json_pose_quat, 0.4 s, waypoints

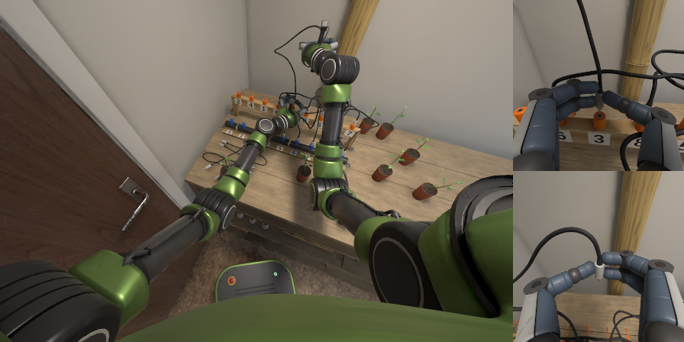R 785 -323 1253, 88 -43 -18, -42 -90 8, 6, tips 0 -12 128, 12 11 130, -12 12 130. L 761 -262 1046, 91 -42 -3, -42 -90 -10, 4, tips 0 13 127, 12 -8 131, -12 -9 131. Base. Camera 102 -11 1608, 50 -7 -86, -13 -99 0
{"right": {"position": [0.785, -0.323, 1.253], "rotation": [0.167, 0.756, -0.143, 0.617], "gripper": 0.006, "thumb": [0.000, -0.012, 0.128], "index": [0.012, 0.011, 0.130], "middle": [-0.012, 0.012, 0.130]}, "left": {"position": [0.761, -0.262, 1.046], "rotation": [0.117, 0.693, -0.191, 0.685], "gripper": 0.004, "thumb": [0.000, 0.013, 0.127], "index": [0.012, -0.008, 0.131], "middle": [-0.012, -0.009, 0.131]}, "base": [0.000, 0.000, 0.000]}

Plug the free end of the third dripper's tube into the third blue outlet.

{"right": {"position": [0.784, -0.323, 1.252], "rotation": [0.169, 0.756, -0.143, 0.616], "gripper": 0.000, "thumb": [0.000, -0.005, 0.126], "index": [0.012, 0.007, 0.128], "middle": [-0.012, 0.005, 0.127]}, "left": {"position": [0.761, -0.262, 1.034], "gripper": 0.000, "thumb": [0.000, 0.006, 0.124], "index": [0.012, -0.001, 0.127], "middle": [-0.012, -0.001, 0.127]}, "base": [0.000, 0.000, 0.001]}
